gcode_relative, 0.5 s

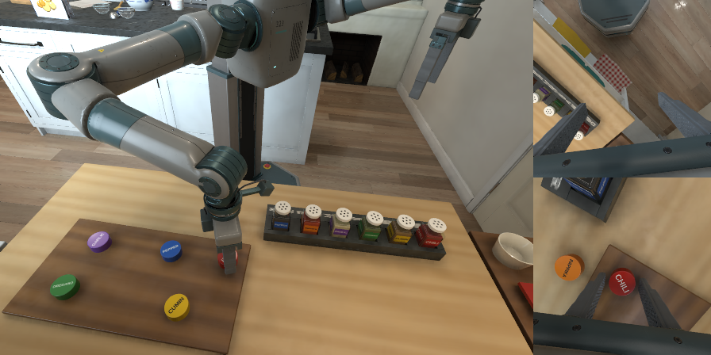R 442 -589 34, 0 0 -100, 82 -58 0, 60. L 586 -17 318, 0 0 -100, 0 100 0, 128. Base. Camera 704 -799 593, -45 58 -68, 75 65 5

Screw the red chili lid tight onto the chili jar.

T1 G91 G1 X-0.2 Y0.1 Z-1.4
